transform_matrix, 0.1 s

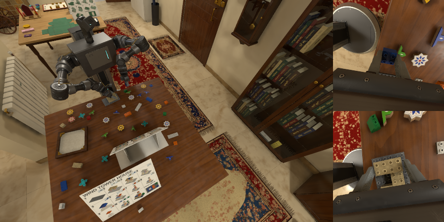R 373 -76 46, 6 47 -88, 99 -12 0, 72. L 366 95 89, 0 0 -100, 99 -12 0, 30. Base. Camera 1374 -335 1156, -38 40 -83, 67 74 5
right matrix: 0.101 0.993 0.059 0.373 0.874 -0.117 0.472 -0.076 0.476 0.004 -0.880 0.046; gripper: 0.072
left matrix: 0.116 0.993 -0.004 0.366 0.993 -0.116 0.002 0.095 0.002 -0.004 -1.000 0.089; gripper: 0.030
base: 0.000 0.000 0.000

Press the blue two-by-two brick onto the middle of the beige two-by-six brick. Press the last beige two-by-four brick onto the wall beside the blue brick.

right matrix: 0.101 0.993 0.058 0.373 0.875 -0.116 0.470 -0.076 0.473 0.003 -0.881 0.047
left matrix: 0.116 0.993 -0.003 0.366 0.993 -0.116 0.003 0.095 0.002 -0.003 -1.000 0.088; gripper: 0.000
base: 0.000 0.000 -0.001
